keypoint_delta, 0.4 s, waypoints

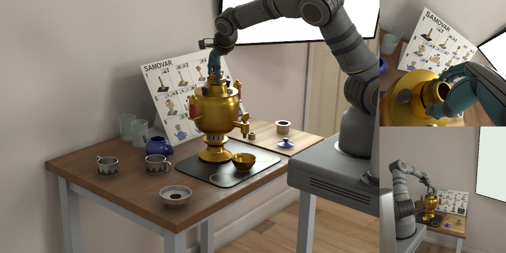R 77 452 1659, -1 100 -1, -18 1 98, 50, tips 12 8 105, 21 70 105, 6 72 105. Base. Camera 730, 0 35 94, 100 1 0

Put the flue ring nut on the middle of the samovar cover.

R500499499453502531552500474t502517498i498490499m499490498 B500500500
